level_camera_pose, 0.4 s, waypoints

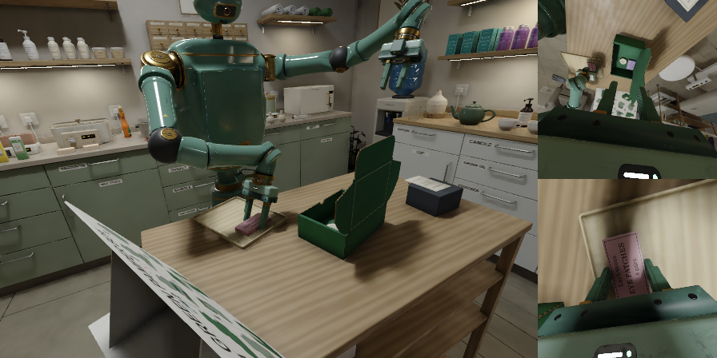R -70 423 685, -25 92 -29, -75 1 66, 57. L 363 46 798, -33 89 -32, 69 0 -72, 35. Camera 444, -2 38 92, 100 5 0
R483606421475592471425501566057 L591511450467589468569500428035

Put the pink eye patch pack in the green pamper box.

R483596421476592470422500563048
